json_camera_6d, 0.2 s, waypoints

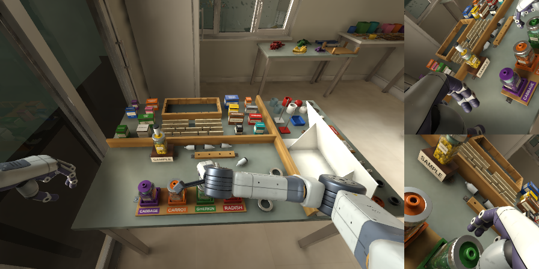R 9 183 619, 1 69 72, -20 -71 68, 70, tips 15 3 124, 24 88 125, 6 88 125, -10 41 61, -22 40 56. L -360 141 414, 0 70 72, -46 64 -62, 26, tips 15 -26 124, 23 -67 125, 6 -67 125, -10 -40 66, -21 -39 60. Base. Camera 698, 0 -70 -72
{"right": {"position": [0.009, 0.183, 0.619], "rotation": [-0.980, 0.152, -0.131, -0.200, -0.705, 0.680], "gripper": 0.070, "thumb": [0.015, 0.003, 0.124], "index": [0.024, 0.088, 0.125], "middle": [0.006, 0.088, 0.125], "ring": [-0.010, 0.041, 0.061], "little": [-0.022, 0.040, 0.056]}, "left": {"position": [-0.360, 0.141, 0.414], "rotation": [0.885, 0.332, -0.325, -0.465, 0.636, -0.616], "gripper": 0.026, "thumb": [0.015, -0.026, 0.124], "index": [0.023, -0.067, 0.125], "middle": [0.006, -0.067, 0.125], "ring": [-0.010, -0.040, 0.066], "little": [-0.021, -0.039, 0.060]}, "base": [0.000, 0.000, 0.000]}

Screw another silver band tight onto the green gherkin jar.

{"right": {"position": [0.009, 0.183, 0.619], "rotation": [-0.912, 0.302, -0.277, -0.410, -0.658, 0.632], "gripper": 0.068, "thumb": [0.015, 0.005, 0.124], "index": [0.024, 0.088, 0.125], "middle": [0.006, 0.089, 0.125], "ring": [-0.010, 0.041, 0.063], "little": [-0.021, 0.039, 0.058]}, "left": {"position": [-0.360, 0.141, 0.414], "rotation": [0.885, 0.332, -0.325, -0.465, 0.636, -0.616], "gripper": 0.026, "thumb": [0.015, -0.026, 0.124], "index": [0.023, -0.067, 0.125], "middle": [0.006, -0.067, 0.125], "ring": [-0.010, -0.041, 0.066], "little": [-0.021, -0.039, 0.059]}, "base": [0.000, 0.000, 0.000]}
